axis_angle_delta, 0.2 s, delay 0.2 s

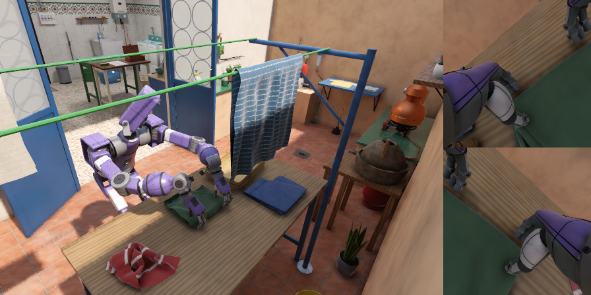R 717 -55 43, -14 -1 -99, 99 10 -14, 57, tips 15 11 125, 21 83 125, 4 83 126, -13 83 121. L 718 131 43, -14 1 -99, -98 11 14, 56, tips 15 -12 124, 21 -82 125, 4 -83 125, -13 -83 122. Base. Camera 1382 -717 995, -54 68 -50, 77 63 4

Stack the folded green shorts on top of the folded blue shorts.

right position: 0.0 0.0 -1.8; rotation: 0.32 -0.95 0.03 0.2; gripper: 5.7; thumb: 0.0 0.0 0.0; index: 0.0 0.0 0.0; middle: 0.0 0.1 0.0; ring: 0.1 0.0 0.0
left position: 0.0 0.0 -1.8; rotation: -0.11 -0.97 0.23 0.2; thumb: 0.0 0.0 0.0; index: 0.0 0.0 0.0; middle: 0.0 0.0 0.0; ring: 0.0 0.0 0.0
base: 0.0 0.0 0.0
